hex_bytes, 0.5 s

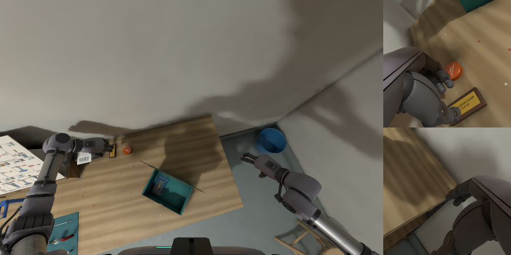R 300 698 62, -8 99 8, -64 -11 76, 96, tips 15 -13 123, 26 105 124, 5 106 125, -11 40 67, -27 38 59. L -493 778 158, -3 100 7, -99 -2 -17, 32, tips 15 -23 125, 23 -70 126, 5 -71 125, -11 -40 67, -27 -38 60. Base. Head 0 69. Camera 851, 0 93 36, 100 0 0

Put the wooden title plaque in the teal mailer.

8008008008008008000008008008008008008008008008008008008008008008008487ED85782E7937FC8D97FE8507FD8067AD7FE8007B07FA800800800800800800800800800800800
